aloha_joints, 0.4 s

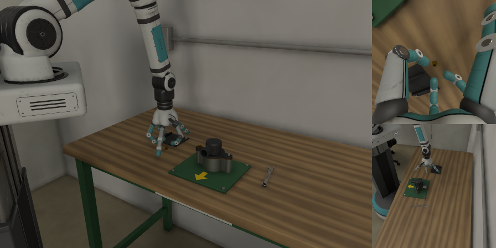R joints -32 54 110 -1 15 -100, 451 242 26, 1 0 -100, -67 74 0, 41, tips 0 -29 132, 113 -36 129, 17 23 132, -17 23 132, -111 -36 131. Torso joints 866. Base. Camera 159 -820 546, 31 88 -37, 94 -34 -1
[-0.555, 0.950, 1.918, -0.011, 0.268, -1.737, 0.26, 0.000, -0.029, 0.132, 0.113, -0.036, 0.129, 0.017, 0.023, 0.132, -0.017, 0.023, 0.132, -0.111, -0.036, 0.131, 0.866, 0.000, 0.000, 0.000]

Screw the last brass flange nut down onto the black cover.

[-0.557, 0.963, 1.906, -0.006, 0.276, -1.740, 0.20, 0.000, -0.023, 0.132, 0.113, -0.036, 0.129, 0.014, 0.020, 0.132, -0.014, 0.019, 0.132, -0.112, -0.037, 0.129, 0.866, 0.000, 0.000, -0.001]
